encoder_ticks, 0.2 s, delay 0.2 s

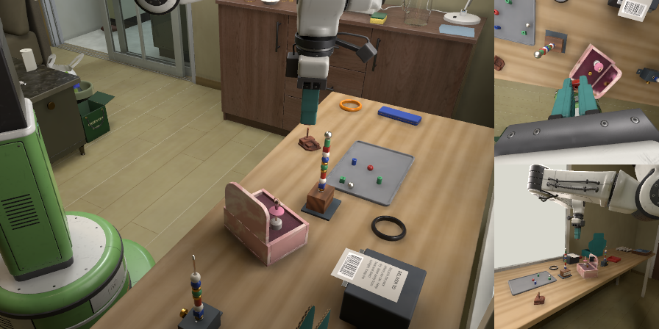R joints 23 101 91 96 -101 -88 96, 473 -452 1037, 1 0 -100, -56 -83 -1, 13. Torso joints 394. Base. Camera 60 -1052 1413, 36 75 -56, 90 -43 0
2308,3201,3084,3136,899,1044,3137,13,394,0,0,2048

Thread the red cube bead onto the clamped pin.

2473,3194,3096,3057,903,1043,3129,9,394,0,0,2048
